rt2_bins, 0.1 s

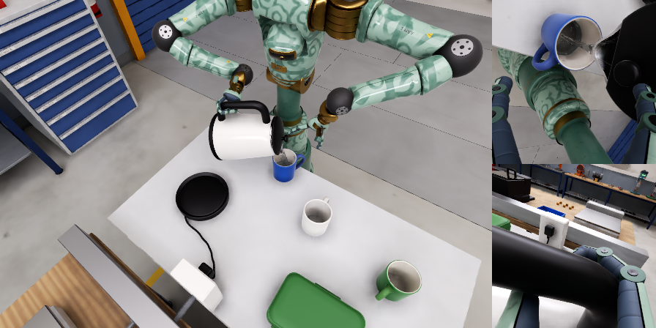R 342 -10 283, 94 34 -4, 34 -89 30, 0, tips 0 4 90, 0 7 94. L 231 193 193, 16 -39 -91, 34 -84 42, 83, tips 0 50 96, 0 -50 97. Camera 755 430 823, -45 -41 -79, -60 79 -7

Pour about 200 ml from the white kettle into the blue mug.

0 128 128 128 128 128 128 255 128 128 128 128 128 128 128 128 128 128 128 128 2 128 128 128 128 128 128
